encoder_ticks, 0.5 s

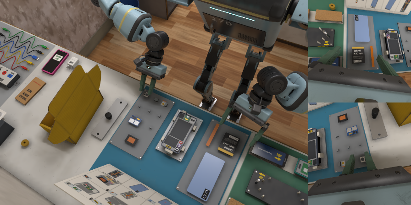R joints 131 50 -113 133 -132 74 94, 496 -202 911, 60 -1 -80, -2 -100 0, 30. L joints 78 43 -42 130 -136 96 48, 522 189 960, 62 -14 -77, -22 -98 0, 110. Torso joints 388. Base. Camera 927 204 1836, -37 -33 -87, -50 86 -11
3536,2618,764,3564,549,2886,3117,30,2934,2535,1567,3524,498,3137,2589,110,388,0,0,2048

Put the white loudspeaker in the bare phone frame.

3506,2625,751,3563,501,2883,3128,30,2934,2534,1566,3524,497,3137,2589,110,389,0,0,2048
